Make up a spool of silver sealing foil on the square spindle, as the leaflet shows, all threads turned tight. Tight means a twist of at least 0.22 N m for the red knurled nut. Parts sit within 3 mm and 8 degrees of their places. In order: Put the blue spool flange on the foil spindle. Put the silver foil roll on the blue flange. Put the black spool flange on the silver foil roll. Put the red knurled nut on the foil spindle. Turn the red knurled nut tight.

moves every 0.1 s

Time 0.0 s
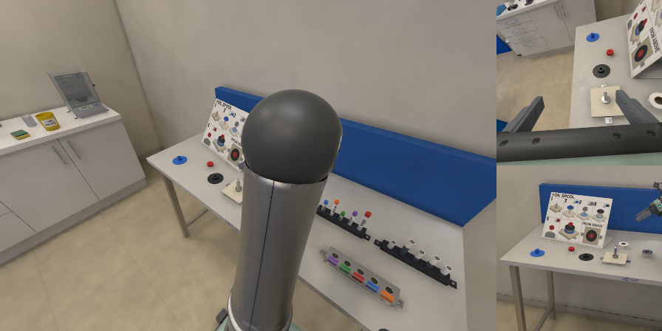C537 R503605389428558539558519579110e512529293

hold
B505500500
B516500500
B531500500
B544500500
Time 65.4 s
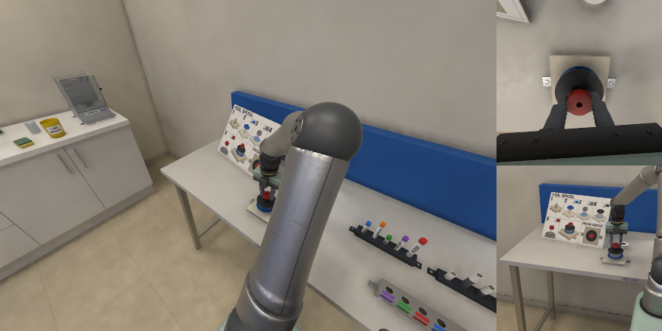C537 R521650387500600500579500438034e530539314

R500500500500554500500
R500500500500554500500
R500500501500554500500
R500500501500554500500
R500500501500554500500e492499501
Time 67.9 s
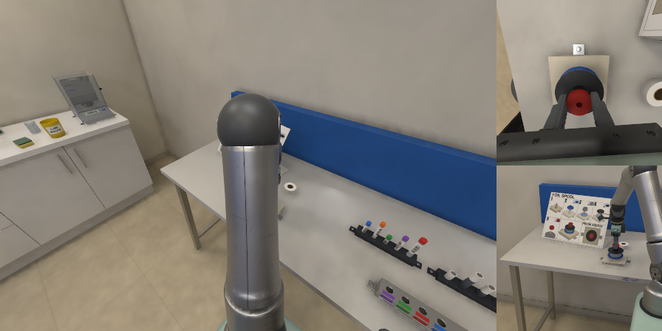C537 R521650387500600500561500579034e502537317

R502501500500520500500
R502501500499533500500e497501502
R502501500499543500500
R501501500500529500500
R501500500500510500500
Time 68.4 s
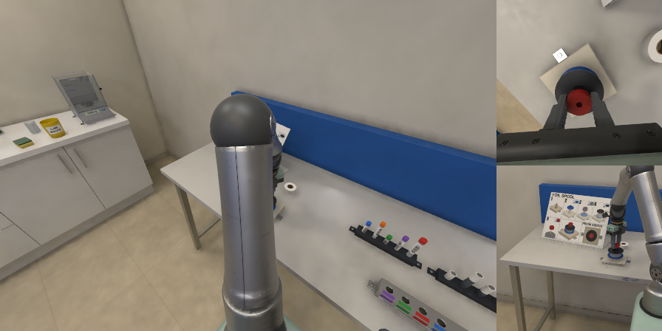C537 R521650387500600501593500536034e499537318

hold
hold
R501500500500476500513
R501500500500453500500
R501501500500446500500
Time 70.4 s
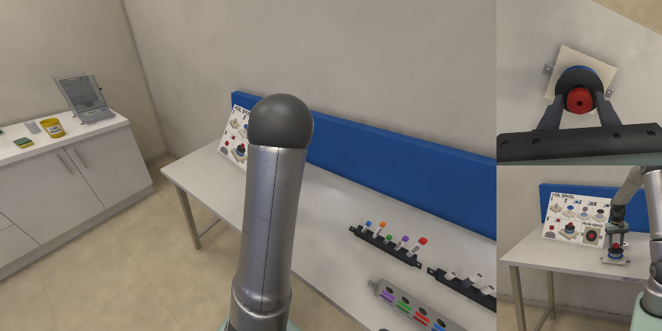C537 R521650388500600500401500514047e514536316

R500500500500447500500
R500500500500446500500
R500500500500447500500e513501498
R500500500500447500500
R501500500501446500500
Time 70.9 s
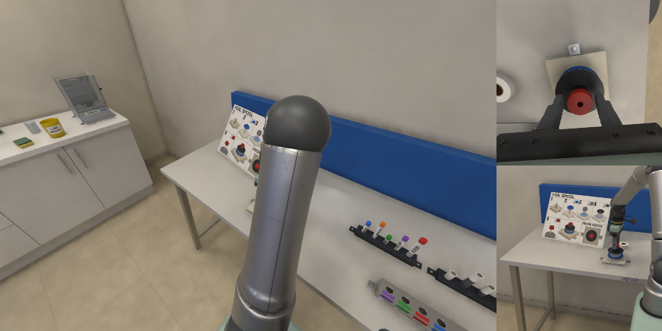C537 R521650387500600500438500422047e520537315

R500500500501446500500
R500500500500446500500
R499501500500446500500
R500501500500446500500
R500500500500446500500e516503499
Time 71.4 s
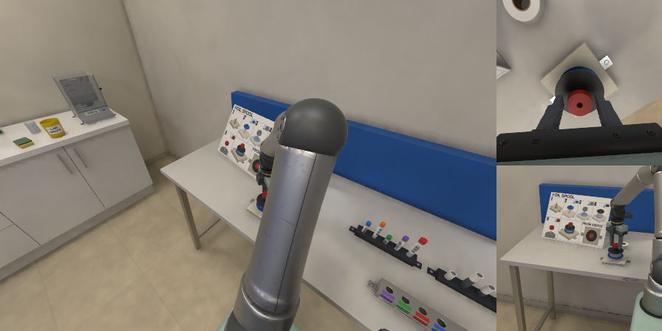C537 R521650387500600500537500407047e526538315

R500499500500447500500
R500500500500451500460
R500500500500470500460
R501500500500495500466
R501500500500523500500
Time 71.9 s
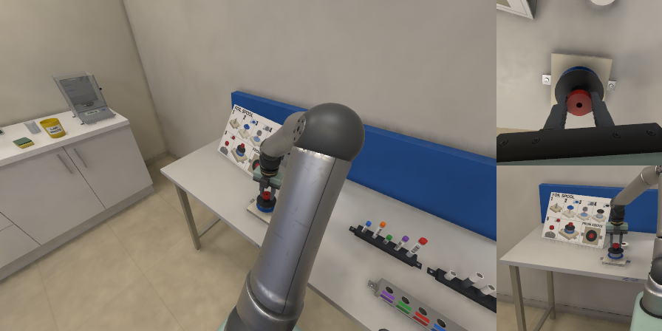C537 R521650387500600500586500449034e531539314

R500500500500545500500
R500500500500554500500
R500500500500554500500
R500500500500553500500
R500500501500554500500
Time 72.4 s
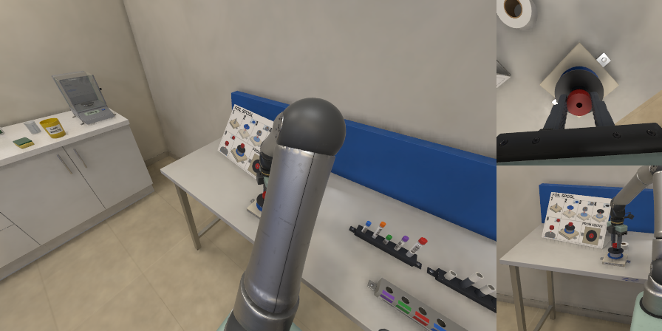C537 R521650387500600500507500400034e524537315

R500500501500554500500e491499501
R500500501500554500500
R500500501500553500500
R500500501500553500500
R500500502500554500500
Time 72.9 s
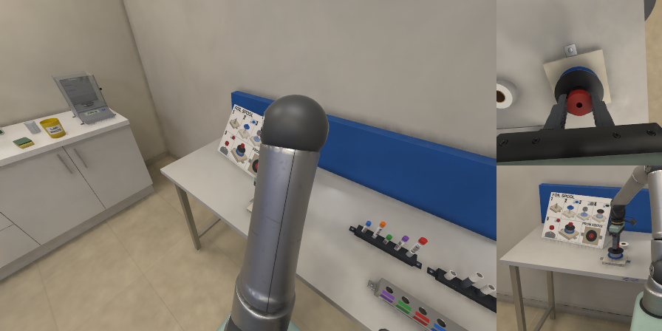C537 R521650387500600500418500443034e518537315

R500500502500554500500
R501500502500554500500
R501500502500554500500
R501500502500554500500
R501500502500554500500e494501502
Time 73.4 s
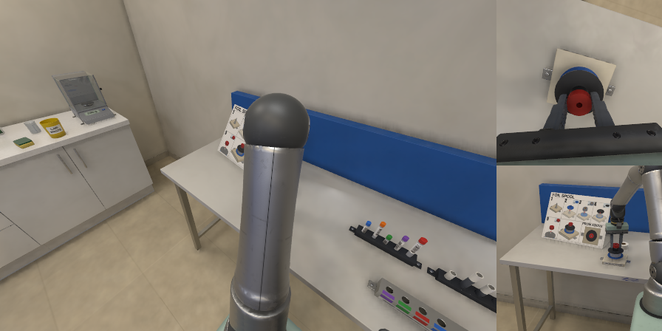C537 R521650387500600500406500534034e511536316

R501500502500553500500
R502500502500554500500
R502500502500554500500
R502500501500551500500
R502500501500539500500
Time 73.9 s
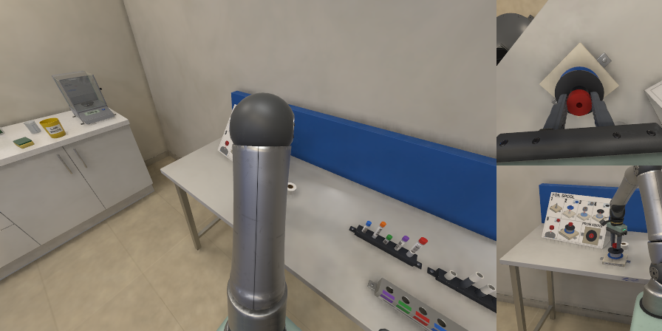C537 R521650387500600500490500600034e506536317

R502500501500525500500
R502500501500519500500
R502500501500518500500
R502500501500518500500
R502500501500518500500
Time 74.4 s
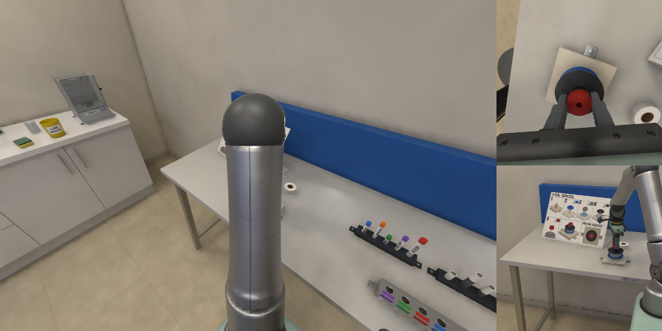C537 R521650387500600500527500596034e504537317

R502500501500518500500
R502500501500518500500
R502500500500518500500
R500500500500500500500
hold
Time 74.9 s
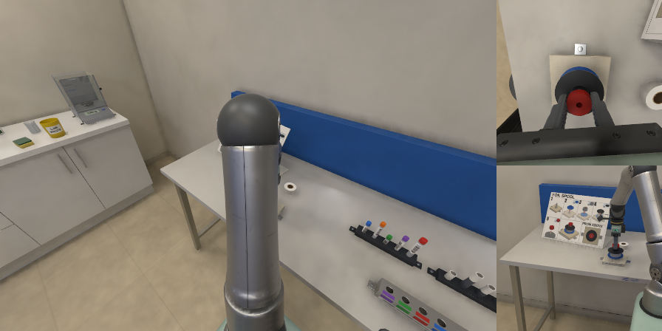C537 R521650387500600500552500585034e502537318

hold
hold
hold
R500500500500500500500
R500500500500506500500
R500500500500513500500
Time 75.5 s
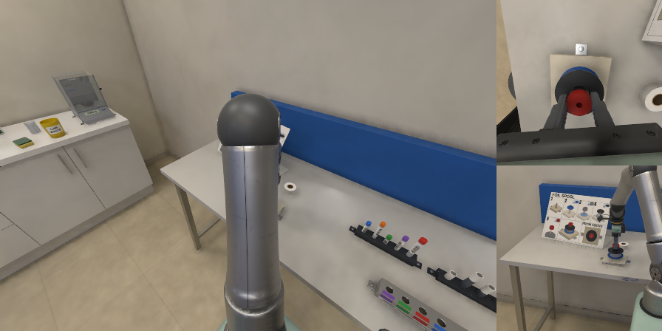C537 R521650387500600500555500583034e502537318

R500500500500516500500
R500500500500515500500
R500500500500510500500
hold
hold
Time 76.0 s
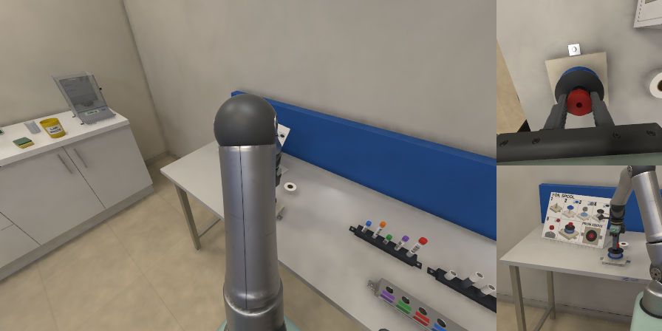C537 R521650387500600500568500573034e501537318

R500500500500508500500
R500500500500514500500
R500500500500516500500
R500500500500516500500
R500500500500510500500
